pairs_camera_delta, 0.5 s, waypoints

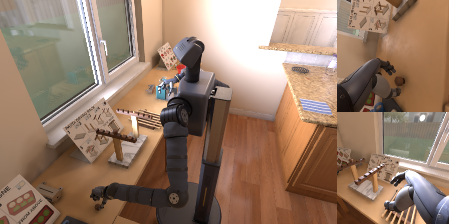R -28 -142 1525, -30 95 0, -95 -30 1, 53, tips 15 12 124, 24 81 125, 6 81 126, -10 40 66, -21 39 60. L -374 490 1084, -40 87 29, 53 48 -70, 46, tips 15 -16 125, 24 -77 125, 6 -77 126, -10 -40 66, -21 -39 59. Base. Camera 1059, 0 -83 -56

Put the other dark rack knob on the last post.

R: position x=+0 y=+0 z=+0 grip=+1 thumb thumb_x=+0 thumb_y=-1 thumb_z=+0 index index_x=+0 index_y=+0 index_z=+0 ring ring_x=+0 ring_y=+0 ring_z=+0 little little_x=+0 little_y=+0 little_z=+0 | L: position x=-6 y=+18 z=+7 grip=+1 thumb thumb_x=+0 thumb_y=+1 thumb_z=+0 index index_x=+0 index_y=-1 index_z=+0 middle middle_x=+0 middle_y=+0 middle_z=+0 ring ring_x=+0 ring_y=+0 ring_z=+0 little little_x=+0 little_y=+0 little_z=+0 | base forward=+0 left=+0 turn_left=+0.0
